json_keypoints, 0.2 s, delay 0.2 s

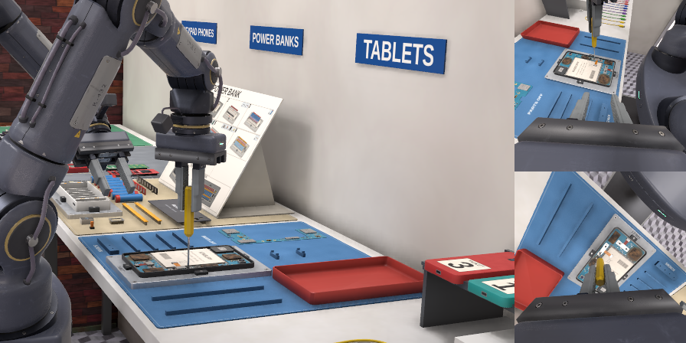R 387 -19 982, 0 -1 -100, -69 73 -1, 15. L 316 186 972, 15 -76 -63, -98 -19 0, 40. Base. Camera -86 -1355 1301, 40 90 -18, 92 -40 4
{"right": {"points": [386.5, -18.5, 1101.5, 398.7, -32.1, 981.6, 374.8, -6.7, 981.4]}, "left": {"points": [298.2, 277.8, 1047.4, 286.8, 180.7, 971.7, 345.3, 192.0, 971.9]}, "base": [0.0, 0.0, 0.000]}

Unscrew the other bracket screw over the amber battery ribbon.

{"right": {"points": [386.6, -18.9, 1098.8, 396.9, -18.1, 978.9, 377.1, -21.2, 978.8]}, "left": {"points": [298.4, 277.6, 1047.4, 287.0, 180.5, 971.7, 345.5, 191.8, 971.9]}, "base": [0.0, 0.1, 0.000]}
